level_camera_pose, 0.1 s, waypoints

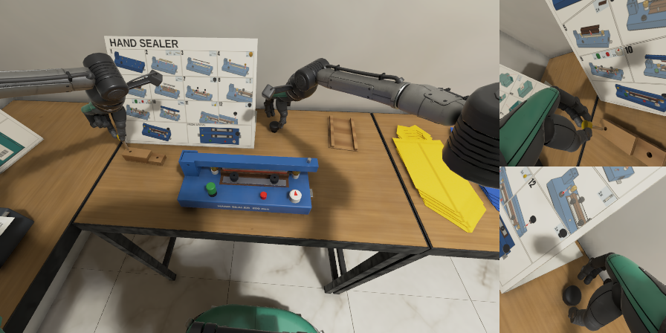R 78 443 541, 0 100 0, -43 0 90, 47, tips 15 16 124, 23 77 125, 7 77 125, -10 40 66, -22 39 59. L -360 397 424, -14 98 -15, 72 0 -70, 7, tips 15 -37 124, 24 -60 125, 5 -59 125, -10 -42 56, -22 -41 51. Base. Head 4 43. Camera 495, -1 79 62, 100 1 0
R520611385500600500457500590047t500500500i500500500m500500500r500500500l500500500 L410599356486598485572500430007t500500500i500500500m500500500r500500500l500500500 B500500500 E500500

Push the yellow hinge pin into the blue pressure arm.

R519611385500600500457500590047t500499500 L411599355486599490572503431000t501487495i498508497m501506498l501501501 E500499
